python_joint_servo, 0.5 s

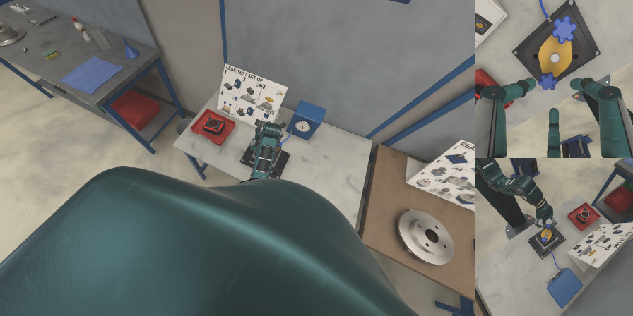R joints -17 13 106 7 -77 171, 491 140 205, 4 1 -100, -89 -46 -4, 64, tips 0 -42 152, 34 20 152, -35 20 152. Torso joints 811. Base. Camera 82 33 903, 36 23 -90, 53 -85 0
arm.servo_j([-0.298, 0.219, 1.849, 0.121, -1.341, 2.977])
arm.gripper.move(0.064)
arm.move_thumb(0.000, -0.042, 0.152)
arm.move_index(0.034, 0.020, 0.152)
arm.move_middle(-0.035, 0.020, 0.152)
torso.move(0.811)
base.move(0.000, 0.000, 0.000)

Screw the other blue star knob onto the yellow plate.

arm.servo_j([-0.270, 0.076, 2.324, 0.185, -1.717, 2.952])
arm.gripper.move(0.131)
arm.move_thumb(0.000, -0.077, 0.152)
arm.move_index(0.065, 0.037, 0.153)
arm.move_middle(-0.065, 0.037, 0.152)
